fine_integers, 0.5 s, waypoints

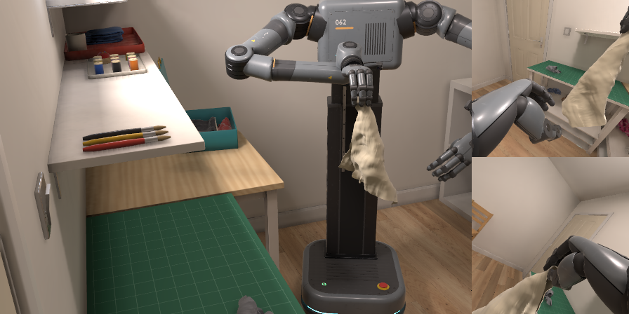R 546 -15 1147, 60 5 -80, 79 8 61, 0, tips 14 46 120, 24 53 123, 6 57 124, -13 52 121. L 558 185 963, -22 -68 -70, -94 35 -5, 40, tips 17 -18 124, 26 -75 125, 6 -75 125, -15 -75 121. Base. Camera 1987 -141 1581, -91 -15 -38, -14 99 -6
54595,-1508,114737,17597,19470,6470,0,1382,4560,12024,2405,5287,12296,560,5719,12397,-1301,5191,12080,55818,18541,96333,13730,-20171,6338,4044,1658,-1808,12351,2608,-7492,12497,560,-7512,12476,-1510,-7509,12092,0,0,0

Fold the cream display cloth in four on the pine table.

54595,-1508,114737,17703,19314,6536,10,2001,6196,11216,2326,4333,11869,560,5138,12155,-1309,5184,12082,55977,18478,96334,13732,-20169,6324,4154,1674,-1862,12353,2595,-7456,12494,560,-7474,12470,-1518,-7495,12092,-700,82,-2378
